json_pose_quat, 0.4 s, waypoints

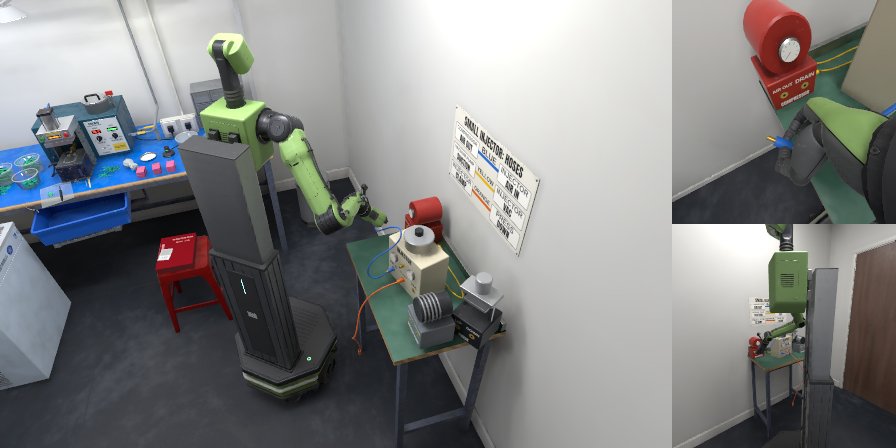R 331 -394 889, 59 28 -76, -1 -93 -36, 1, tips 16 35 106, 18 57 109, 6 45 63, -10 43 56. Base. Camera -1040 -930 2131, 67 36 -65, 42 -91 -7
{"arm": {"position": [0.331, -0.394, 0.889], "rotation": [0.172, -0.935, 0.061, -0.303], "gripper": 0.001, "thumb": [0.016, 0.035, 0.106], "index": [0.018, 0.057, 0.109], "middle": [0.006, 0.045, 0.063], "ring": [-0.010, 0.043, 0.056]}, "base": [0.000, 0.000, 0.000]}

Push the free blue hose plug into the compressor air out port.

{"arm": {"position": [0.333, -0.415, 0.881], "rotation": [0.119, -0.939, 0.182, -0.265], "gripper": 0.000, "thumb": [0.021, 0.058, 0.091], "index": [0.024, 0.034, 0.091], "ring": [-0.010, 0.042, 0.057]}}
